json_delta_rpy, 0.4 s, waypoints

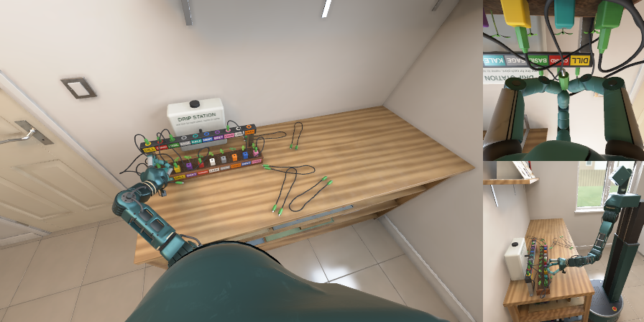R 633 231 169, 99 6 -14, 1 87 49, 5, tips 0 -11 135, 14 8 136, -5 3 129. Base. Camera 105 -18 709, 62 -15 -77, -24 -97 0

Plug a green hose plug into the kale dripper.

{"arm": {"position": {"x": 35.9, "y": -0.4, "z": -19.0}, "rotation": {"roll": 3.2, "pitch": 4.4, "yaw": -2.9}, "grip": 0.00, "thumb": {"thumb_x": 0.0, "thumb_y": 10.0, "thumb_z": -8.1}, "index": {"index_x": -15.0, "index_y": -8.9, "index_z": -12.6}, "middle": {"middle_x": 2.0, "middle_y": -1.4, "middle_z": -1.5}}, "base": {"forward": -0.1, "left": 0.0, "turn_left": 0.0}}
